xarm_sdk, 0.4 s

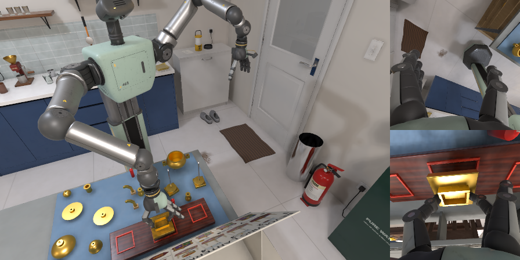R 633 -300 92, 25 -11 -96, 43 90 1, 50, tips 0 -36 145, 23 88 140, 0 32 146, -23 88 140. L 456 471 427, 0 0 -100, 0 -100 0, 126, tips 0 76 145, 23 -74 147, 0 -74 147, -23 -74 147. Base. Camera 1039 -488 906, -55 55 -63, 73 68 -3
right.set_servo_cartesian([633.2, -300.4, 92.1, 179.5, 15.8, 154.2])
right.set_gripper_position(340)
right.move_thumb(0.0, -35.9, 144.5)
right.move_index(23.0, 88.4, 140.5)
right.move_middle(0.0, 32.3, 146.2)
right.move_ring(-23.0, 88.4, 140.5)
left.set_servo_cartesian([455.5, 471.0, 426.6, 179.9, 0.1, 0.0])
left.set_gripper_position(850)
left.move_thumb(0.0, 75.7, 144.9)
left.move_index(23.0, -74.1, 146.5)
left.move_middle(0.0, -74.1, 146.5)
left.move_ring(-23.0, -74.1, 146.5)
base.move(0.0, 0.0, 0.0)

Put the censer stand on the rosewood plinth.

right.set_servo_cartesian([632.3, -299.0, 88.9, 179.4, 16.0, 154.4])
right.set_gripper_position(240)
right.move_thumb(0.0, -8.8, 136.6)
right.move_index(23.0, 88.5, 140.6)
right.move_middle(0.0, -6.8, 131.2)
right.move_ring(-23.0, 88.5, 140.6)
left.set_servo_cartesian([455.3, 471.5, 426.8, 180.0, 0.0, 0.0])
base.move(-0.1, -0.1, 0.0)
